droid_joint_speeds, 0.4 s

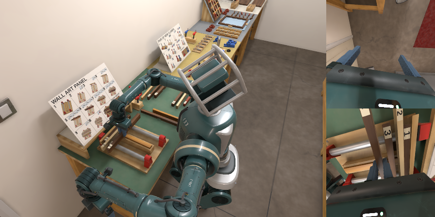R joints 95 12 -93 83 -85 89 -3, 469 4 124, -1 -1 -100, 97 -26 -1, 14. L joints -2 118 3 104 117 -84 78, 370 448 230, 0 0 -100, -90 43 0, 110. Torso joints 320. Base. Camera 69 729 1059, 17 -71 -68, -97 -23 1

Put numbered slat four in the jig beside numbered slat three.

[-0.01, -0.08, 0.00, -0.10, 0.00, 0.00, -0.02, 1.00, 0.00, 0.00, 0.00, 0.00, 0.00, 0.00, 0.00, 0.00, 0.000, 0.000, 0.000, 0.000]
